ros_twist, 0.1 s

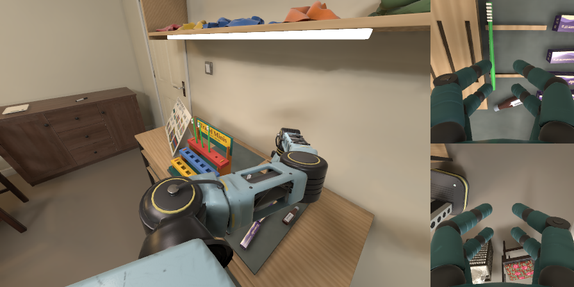R 365 -527 316, 1 -1 -100, 28 -96 2, 24, tips 19 -20 131, 19 20 131, -19 20 131, -19 -20 131. L 535 479 101, -1 0 -100, -94 -34 1, 26, tips 19 21 131, 19 -21 131, -19 -21 131, -19 21 131. Base. Head 70 34. Camera 84 82 646, 28 78 -56, 94 -34 0

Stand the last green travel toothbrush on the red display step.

right_twist: {linear: {x: 0.000, y: 0.000, z: 0.000}, angular: {x: 0.00, y: 0.00, z: 0.00}}
right_gripper: {position: 0.024}
right_thumb: {thumb_x: 0.000, thumb_y: 0.000, thumb_z: 0.000}
right_index: {index_x: 0.000, index_y: 0.000, index_z: 0.000}
right_middle: {middle_x: 0.000, middle_y: 0.000, middle_z: 0.000}
right_ring: {ring_x: 0.000, ring_y: 0.000, ring_z: 0.000}
left_twist: {linear: {x: 0.037, y: -0.016, z: -0.060}, angular: {x: 0.00, y: 0.00, z: 0.00}}
left_gripper: {position: 0.026}
left_thumb: {thumb_x: 0.000, thumb_y: 0.000, thumb_z: 0.000}
left_index: {index_x: 0.000, index_y: 0.000, index_z: 0.000}
left_middle: {middle_x: 0.000, middle_y: 0.000, middle_z: 0.000}
left_ring: {ring_x: 0.000, ring_y: 0.000, ring_z: 0.000}
cmd_vel: {linear: {x: 0.000, y: 0.000}, angular: {z: 0.00}}
head: {pan: 0.00, tilt: 0.00}
